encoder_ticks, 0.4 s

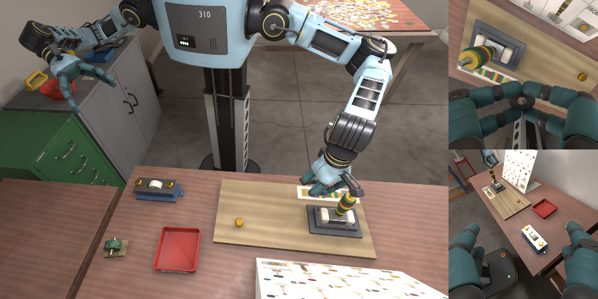R joints -15 61 30 126 -65 77 -129, 388 -235 384, 24 80 -55, 92 -37 -12, 112, tips 19 -66 131, 19 66 131, -19 66 131, -19 -66 131. L joints 2 76 -5 102 -104 90 -39, 406 457 216, 0 -1 -100, 62 -79 1, 0, tips 19 6 109, 19 -9 109, -19 -10 109, -19 7 109. Torso joints 818. Base. Camera 784 346 775, -59 -26 -76, -34 94 -6
1875,2740,2386,3478,1312,2928,581,112,19,-66,131,19,66,131,-19,66,131,-19,-66,131,2075,2912,1995,3214,867,3077,1607,0,19,6,109,19,-9,109,-19,-10,109,-19,7,109,818,0,0,2048

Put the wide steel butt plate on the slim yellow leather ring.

1877,2742,2386,3477,1313,2927,583,112,19,-66,131,19,66,131,-19,66,131,-19,-66,131,1862,2926,2277,3106,889,3116,1440,0,19,1,105,19,-1,104,-19,-1,103,-19,-1,104,817,0,0,2048
